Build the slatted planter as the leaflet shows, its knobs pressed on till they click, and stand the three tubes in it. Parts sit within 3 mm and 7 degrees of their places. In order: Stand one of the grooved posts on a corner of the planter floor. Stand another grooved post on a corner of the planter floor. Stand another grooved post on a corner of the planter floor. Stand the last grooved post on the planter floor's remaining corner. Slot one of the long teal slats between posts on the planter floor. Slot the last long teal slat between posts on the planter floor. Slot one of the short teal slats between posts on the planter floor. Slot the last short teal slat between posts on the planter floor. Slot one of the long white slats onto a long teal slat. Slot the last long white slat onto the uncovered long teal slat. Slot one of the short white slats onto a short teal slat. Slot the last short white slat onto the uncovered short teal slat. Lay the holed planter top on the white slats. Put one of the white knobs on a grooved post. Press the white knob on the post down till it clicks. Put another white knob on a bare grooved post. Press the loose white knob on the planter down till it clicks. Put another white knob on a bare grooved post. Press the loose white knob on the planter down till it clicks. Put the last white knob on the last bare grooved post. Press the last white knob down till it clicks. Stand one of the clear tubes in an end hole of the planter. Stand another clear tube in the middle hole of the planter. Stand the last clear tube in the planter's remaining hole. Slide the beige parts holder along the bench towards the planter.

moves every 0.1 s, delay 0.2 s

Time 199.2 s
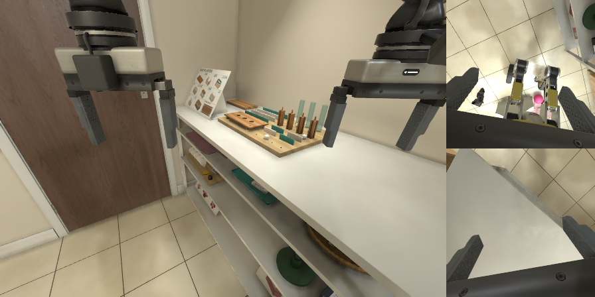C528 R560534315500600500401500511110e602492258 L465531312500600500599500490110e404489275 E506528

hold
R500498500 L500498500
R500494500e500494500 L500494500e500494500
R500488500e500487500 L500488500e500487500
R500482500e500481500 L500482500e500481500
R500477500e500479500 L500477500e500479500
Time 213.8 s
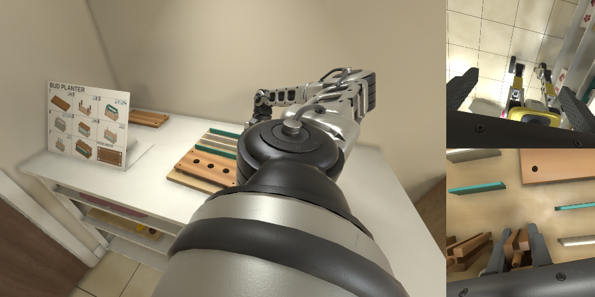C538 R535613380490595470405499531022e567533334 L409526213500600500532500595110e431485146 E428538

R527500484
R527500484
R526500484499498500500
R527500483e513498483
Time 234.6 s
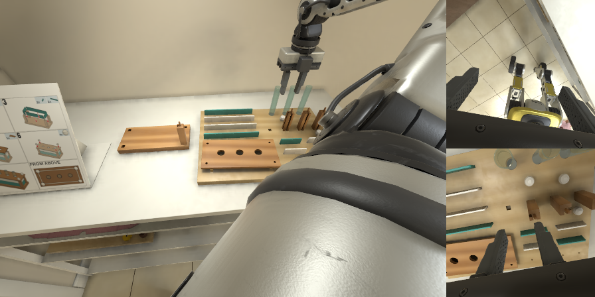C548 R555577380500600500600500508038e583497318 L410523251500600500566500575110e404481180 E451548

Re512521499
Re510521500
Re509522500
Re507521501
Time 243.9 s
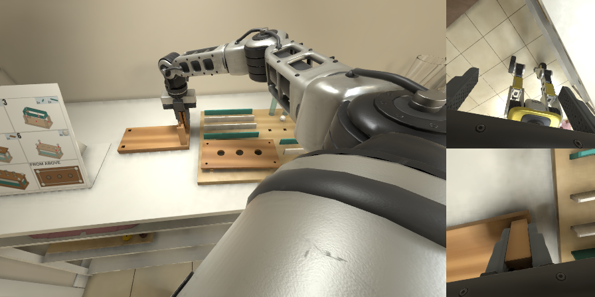C548 R463611381500600501600500508022e524536346 L410523251500600500566500575110e404482180 E451548

R503500470499499500500
R502500470499497500500
R503500471
R503500471500497500500e507495501
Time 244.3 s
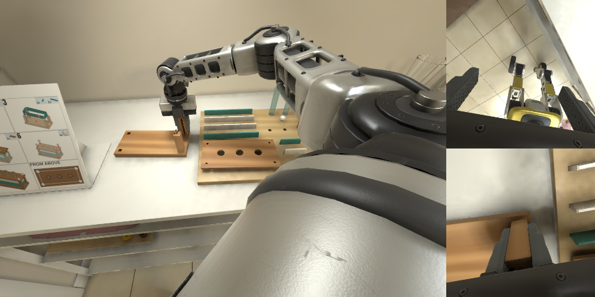C548 R464611368500600501600500510022e530535347 L410523251500600500566500575110e404481180 E451548

R503500471
R503500471500497500500
R503500471
R503500471499498500500
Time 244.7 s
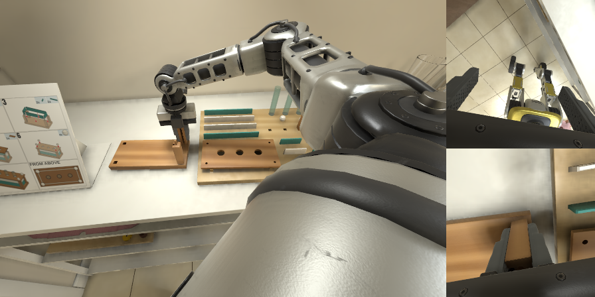C548 R466610356500600501599500512022e534533347 L410523251500600500566500575110e404481180 E451548

R503500471499498500500
R503500471500497500500
R502500471
R503500471500498500500
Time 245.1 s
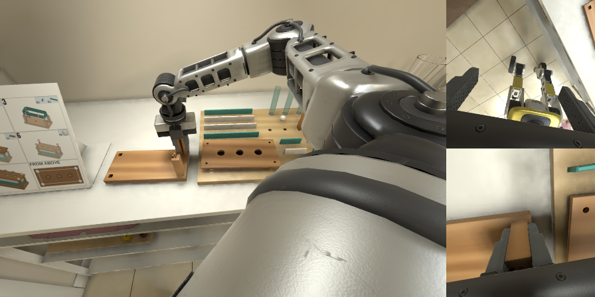C548 R467610344500600501599500514022e535533347 L410523251500600500566500575110e404481180 E451548

R503500472500498500500
R503500473499497500500
R502500476
R501500485
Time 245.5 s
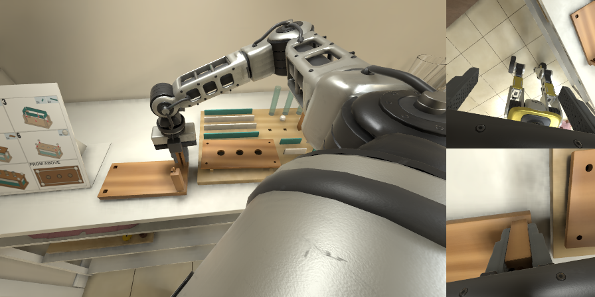C548 R468610332500600500599500516022e535533347 L410523251500600500566500575110e404481180 E451548

R500499494500499500500
hold
hold
R500500500500505500500
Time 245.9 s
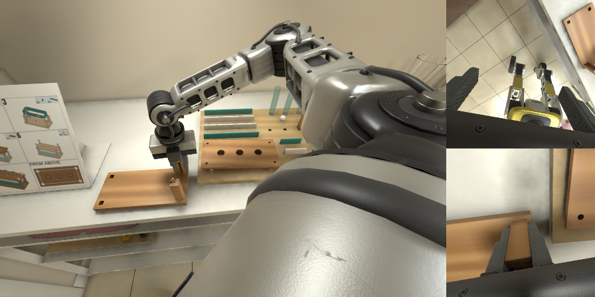C548 R468610328500600500599500517022e534534347 L410523251500600500566500575110e404481180 E451548

R500501500501510500516
R500501500501509500500
hold
hold
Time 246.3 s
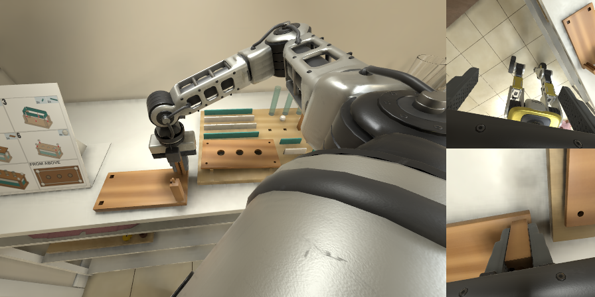C548 R468611328500600501600500507038e534534347 L410523251500600500566500575110e404481180 E451548

R500496500e499496500
R500479501e504487501
R502460501
R509447504
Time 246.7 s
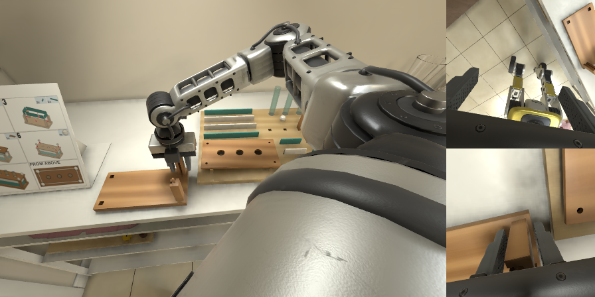C548 R468609328500600501600500507038e534532347 L410523251500600500566500575110e404482180 E451548

R519445509
R534457517
R548473523
R557487527
